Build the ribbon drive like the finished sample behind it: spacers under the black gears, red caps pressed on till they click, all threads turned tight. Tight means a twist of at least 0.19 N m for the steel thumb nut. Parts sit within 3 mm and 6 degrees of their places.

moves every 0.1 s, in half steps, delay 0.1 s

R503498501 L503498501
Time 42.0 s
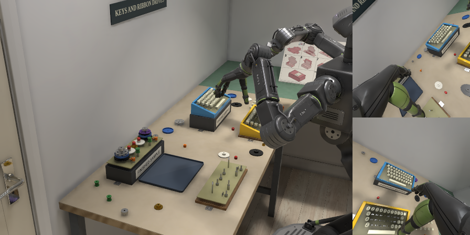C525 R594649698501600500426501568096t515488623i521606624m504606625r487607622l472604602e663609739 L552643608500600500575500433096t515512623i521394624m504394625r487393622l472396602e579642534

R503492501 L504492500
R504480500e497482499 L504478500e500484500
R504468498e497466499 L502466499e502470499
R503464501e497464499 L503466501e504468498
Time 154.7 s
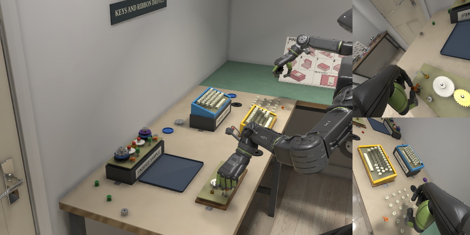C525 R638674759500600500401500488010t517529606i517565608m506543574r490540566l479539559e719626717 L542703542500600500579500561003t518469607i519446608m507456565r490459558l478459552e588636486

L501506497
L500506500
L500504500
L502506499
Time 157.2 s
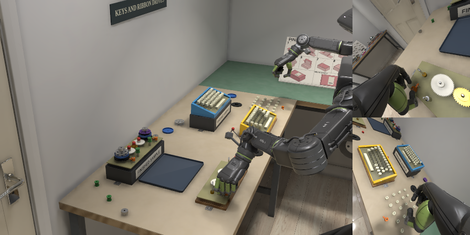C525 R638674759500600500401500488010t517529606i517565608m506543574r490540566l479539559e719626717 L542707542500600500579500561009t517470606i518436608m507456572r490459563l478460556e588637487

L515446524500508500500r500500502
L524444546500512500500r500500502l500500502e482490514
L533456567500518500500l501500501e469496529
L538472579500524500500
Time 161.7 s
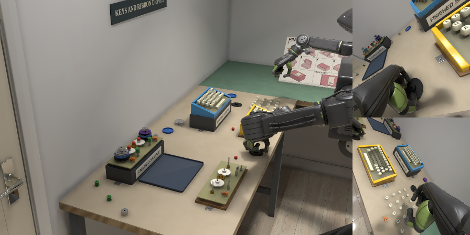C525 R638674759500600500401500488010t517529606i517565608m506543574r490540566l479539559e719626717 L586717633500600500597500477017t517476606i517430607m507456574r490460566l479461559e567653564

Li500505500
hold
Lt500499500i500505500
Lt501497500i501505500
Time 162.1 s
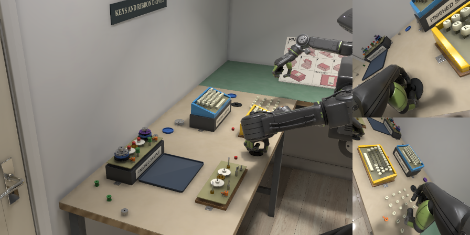C525 R638674759500600500401500488010t517529606i517565608m506543574r490540566l479539559e719626717 L586717633500600500597500477010t517471606i518436608m507456574r490460566l479461559e567653564

Li501505500
Lt501500500i500501500
Lt500499499i500502499m500500499r500500499
Lt500497498i501503498m500500497r500500497l500500498
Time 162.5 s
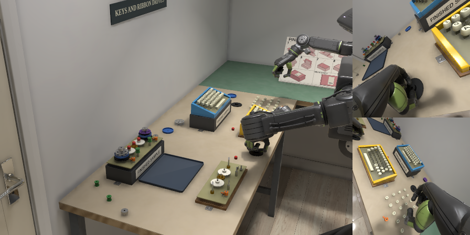C525 R638674759500600500401500488010t517529606i517565608m506543574r490540566l479539559e719626717 L586716633500600500597500477007t518470607i518440608m507456574r490460566l479461559e567653564

Li501503498
Lt500496499i501505498m500500497r500500497l501500497
Lt499497499m500500497r500500497
Lm500500497r500500497l501499498
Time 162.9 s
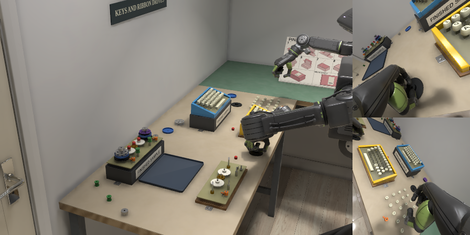C525 R638674759500600500401500488010t517529606i517565608m506543574r490540566l479539559e719626717 L586716633500600500597500477006t518469606i519439608m507456571r490460563l479461557e567653564

Lt499497498m500500497r500500497l500500498
hold
L501494497m500500497r500499497l500500498
L501486497
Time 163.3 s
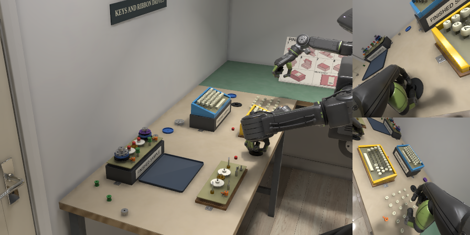C525 R638674759500600500401500488010t517529606i517565608m506543574r490540566l479539559e719626717 L586716633500600500597500477006t518469607i518439608m507456568r490460560l479460554e567653564

L496478491t500497498i501506497m500500497r500499498l500499498
L490470481
L480464467m500499498r499499498e484470468
L471462453l500499499e480462452
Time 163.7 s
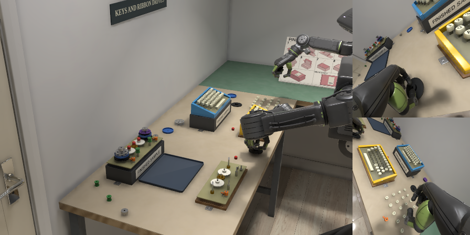C525 R638674759500600500401500488010t517529606i517565608m506543574r490540566l479539559e719626717 L585712631500600500597500477005t518468606i518440608m507456564r490459558l479460552e566651562

L464458441
L458454433
L455452426m500500499r500498499
L451454421
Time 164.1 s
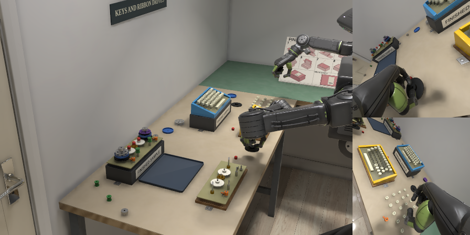C525 R638674759500600500401500488010t517529606i517565608m506543574r490540566l479539559e720626717 L577704620500600501597501477006t518468607i518440608m507455563r490458556l478459551e562643548

L450454419e506454391
L450456419499500498500e517456391
L451458421e526462393
L453460425e534468401
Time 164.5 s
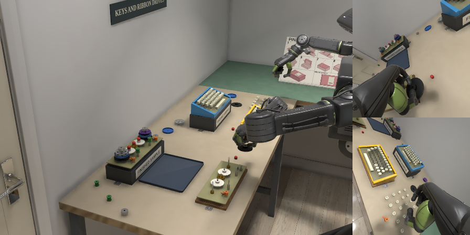C525 R638674759500600500401500489010t517529606i517565608m506543574r490540566l479539559e719626717 L566694602500600500597500477006t518468607i518440608m507455562r490457556l478459551e564634524

L453468426502500499500e542476406
L453484426e547482412
L451496421
L447500416
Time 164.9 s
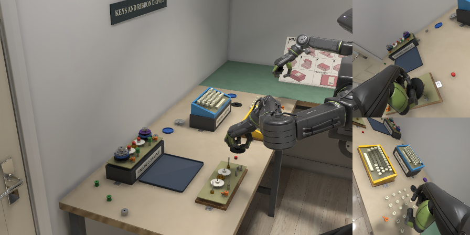C525 R638674759500600500401500489010t517529606i517565608m506543574r490540566l479539559e719626717 L556688586500600500597500476006t518468607i518440608m507455562r490457556l478459551e573628503

L446502414
L443504413
L443506413
L446508414503498501500
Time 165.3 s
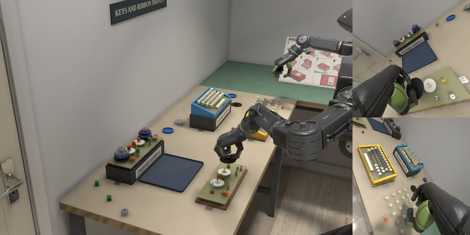C525 R638674759500600500401500488010t517529606i517565608m506543574r490540566l479539559e719626717 L543689568500600500597500476006t518468607i518440608m507455562r490457556l478459551e586628487

L451512421
L457516436
L469518452
L484520472
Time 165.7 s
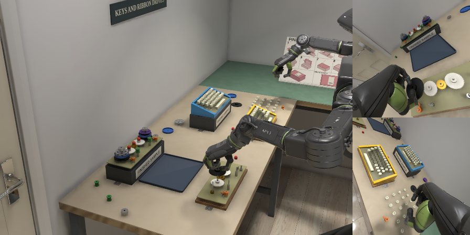C525 R638674759500600500401500488010t517529606i517565608m506543574r490540566l479539559e719626717 L533692551500600501597500477006t518468607i518440608m507455562r490457556l478459551e596628480

L493518488
L498512496
L500506500
hold
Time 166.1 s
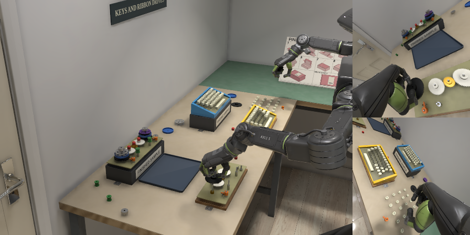C525 R638674759500600500401500488010t517529606i517565608m506543574r490540566l479539559e719626717 L530696547500600500597500477006t518468607i518440608m507455562r490457556l478459551e597628479

hold
hold
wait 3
L500502496501500502500
L498504494500500504500
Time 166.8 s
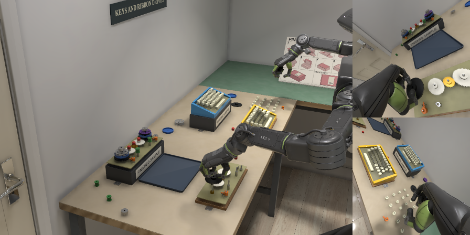C525 R638674759500600500401500488010t517529606i517565608m506543574r490540566l479539559e719626717 L530696548500600501597500477006t518468607i518440608m507455562r490457556l478459551e597628479

L498506496500500504500
hold
L502504499t499497498
L501504497
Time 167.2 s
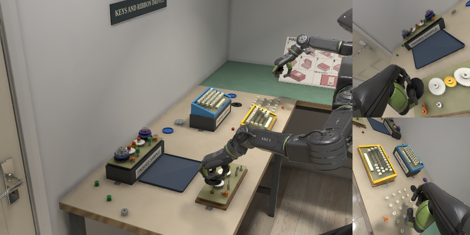C525 R638674759500600500401500488010t517529606i517565608m506543574r490540566l479539559e719626717 L530697547497600500597503477006t518468607i518440608m507455562r490457556l478459551e597629479

L501504497
L499504498
L500506500
hold
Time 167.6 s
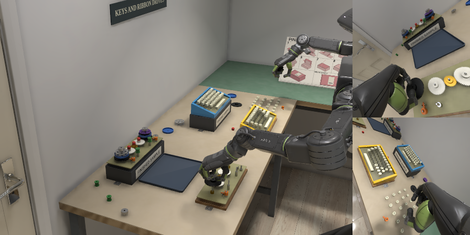C525 R638674759500600500401500488010t517529606i517565608m506543574r490540566l479539559e719626717 L530698547498600500597503477006t518468607i518440608m507455562r490457556l478459551e597629479

L501502497
hold
hold
hold
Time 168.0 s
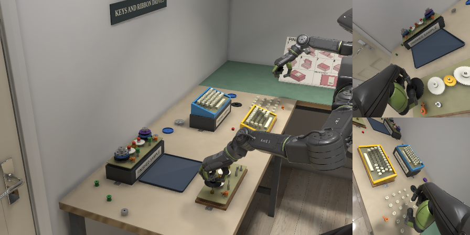C525 R638674759500600500401500488010t517529606i517565608m506543574r490540566l479539559e719626717 L530699547497600500597503477006t518468607i518440608m507455562r490457556l478459551e597629479

L500502500
L500508500
L502510499
L501510497
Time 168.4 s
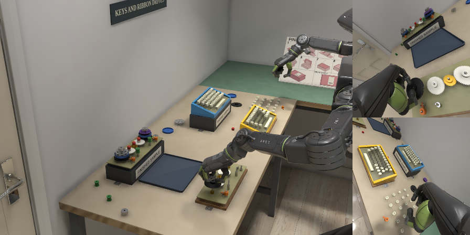C525 R638674759500600500401500488010t517529606i517565608m506543574r490540566l479539559e719626717 L530700547498600500597503477006t518468607i518440608m507455562r490457556l478459551e596629480

hold
hold
hold
hold
L500510500
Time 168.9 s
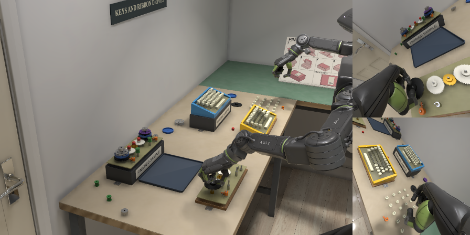C525 R638674759500600500401500488010t517529606i517565608m506543574r490540566l479539559e719626717 L530701547498600500597502477006t518468607i518440608m507455562r490457556l478459551e596629480

L500524500
L500526500
L499522498
L501514497
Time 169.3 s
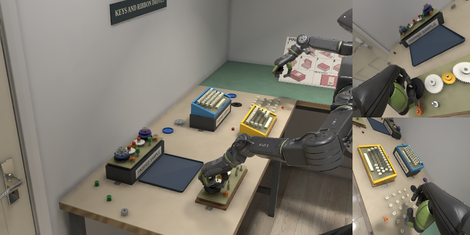C525 R638674759500600500401500488010t517529606i517565608m506543574r490540566l479539559e719626717 L530706547498600500597502477006t517468607i518440608m507455562r490457556l478459551e595630481

L501508497
hold
hold
hold
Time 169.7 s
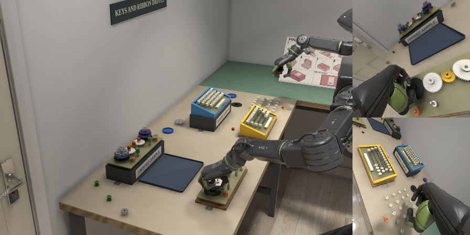C525 R638674759500600500401500488010t517529606i517565608m506543574r490540566l479539559e719626717 L530708547498600501597502477006t517468607i518440608m507455562r490457556l478459551e594631481

R502504499500496500500t500497500i500503500 Lt499499499i500503498
R504514498500488500500 Lt500500501i500501500
R506530499500480500500i500502500 Lt500502500i500498500
R507544501500474500500 L500496500t500505501i500495500
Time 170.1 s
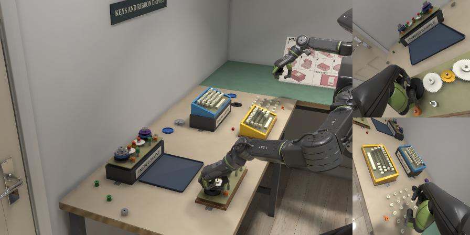C525 R639676759500600500402500482014t517527606i517568608m506543574r490540566l479539559e719626718 L530708547498600501597502477006t517468607i518440608m507455562r490457556l478459551e594631481

R510556502500470500500 L500486500t500505500i499493500m500501503r500501502l500500502
R511564500500466500500 L500474500m500501506r500504503l500501504
R513566501502464499500 L501458497t500501499m500500507r500501505l500501503
R512568502502462499500 L496442495500502500500m500500506r500501503l501502505
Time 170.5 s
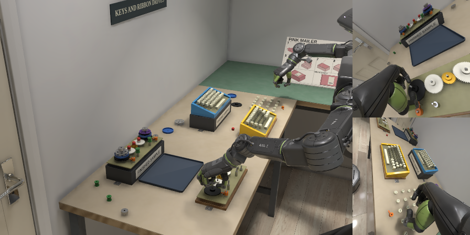C525 R641689759500600499408500460014t517526606i517568608m506543574r490540566l479539559e713627720 L530704547498600500597502477014t517473607i517433608m507456567r490459558l478459554e595630481

R511568500500462500500 L478434490500506500500m500500506r500499505l501500503
R511566500500464500500 L460432482501508497500r500501505
R509558501502470499500 L446430475501510497500l500500502
R509550501502474499500 L440428471499512498500r500500502
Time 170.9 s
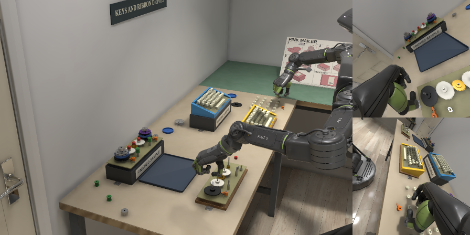C525 R643704760500600500423500437014t517526606i517568608m506543574r490540566l479539559e703630723 L523690544499600501596502473014t517473606i517433608m507456573r490460564l478460557e597628479

R506536499500482500500 L440432471499514498500r500500501
R504526500500488500500 L443440474502514499500r500500501
R504516498e488508503 L451450477500510500500l501501501e480482515
R502506499e494498501 L462462482500508500500
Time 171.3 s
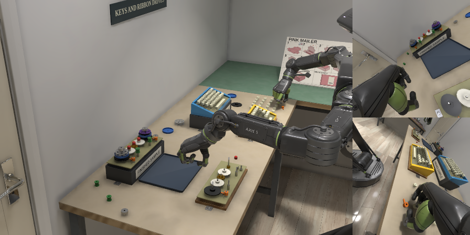C525 R644712760500600500431500427014t517526606i517568608m506543574r490540566l479539559e696634725 L510677539500600501593500464014t517473606i517433608m507456574r490460566l478460559e594627481

R502500499 L472476486500506500500
L483492490500504500500
L493498494
hold
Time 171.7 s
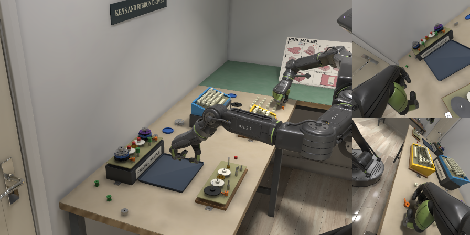C525 R644713760500600500431500427014t517526606i517568608m506543574r490540566l479539559e695634725 L504673536500600500592500460014t517473606i517433608m507456574r490460566l479461560e591624484

hold
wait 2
R502498499
R503498501
hold
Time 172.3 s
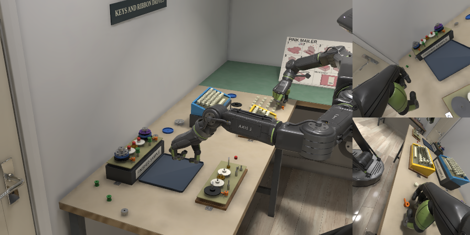C525 R644713760500600500431500428014t517526606i517568608m506543574r490540566l479539559e695634725 L504673536500600500592500461014t517473606i517433608m507456574r490460566l479461560e591624484

hold
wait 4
R501502493501498502500
R501506487501496502500
R502508488
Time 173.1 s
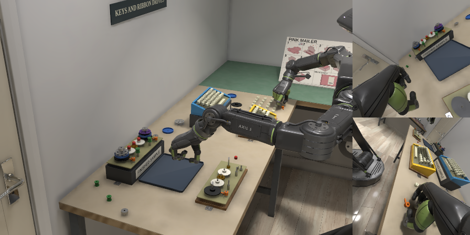C525 R644713760500600500432500427014t517526606i517568608m506543574r490540566l479539559e695634725 L504673536500600500592500461014t517473606i517433608m507456574r490460566l479461560e591624484

R501510493500498500500
R501508497
R502504499
hold
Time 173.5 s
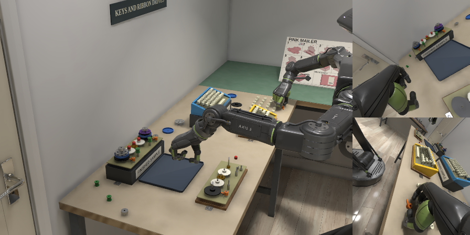C525 R644716758500600500433500426014t517526606i517568608m506543574r490540566l479539559e695634725 L504673536500600500592500461014t517473606i517433608m507456574r490460566l479461560e591624484

hold
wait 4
Rt500505500i500495500
R499498498
Ri500495500
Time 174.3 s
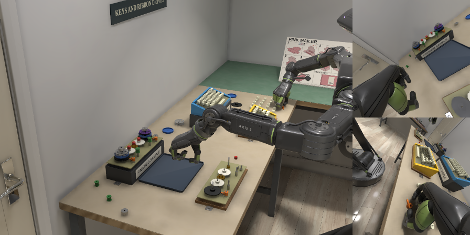C525 R644716758500600500433500426013t517527606i517567608m506543574r490540566l479539559e695634725 L504673536500600500592500461014t517473606i517433608m507456574r490460566l479461560e591624484

Ri500495500
Ri500495500
Rt500497500i501495500
Rt500496500i501495500
